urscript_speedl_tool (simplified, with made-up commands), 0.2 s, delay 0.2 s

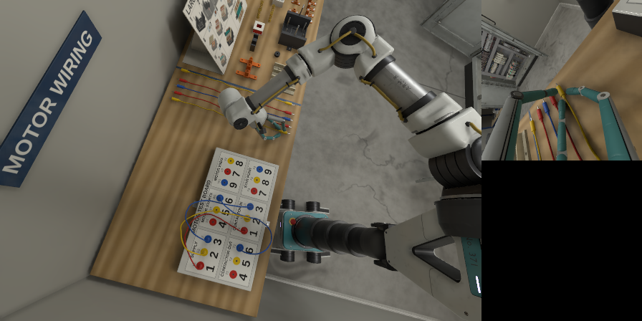R 267 828 346, 77 64 -4, -64 77 3, 20, tips 0 -16 199, 14 9 200, -14 9 200. Base. Camera 847, 11 96 24, 99 -12 0

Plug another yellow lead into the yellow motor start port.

speedl(in_tool([0.000, 0.000, 0.000, 0.00, 0.00, 0.00]), a=5)
rq_move(225)
set_thumb([0.000, 0.000, 0.000])
set_index([0.001, 0.005, -0.001])
set_middle([-0.005, 0.006, -0.001])
set_base([0.000, 0.000, 0.00])
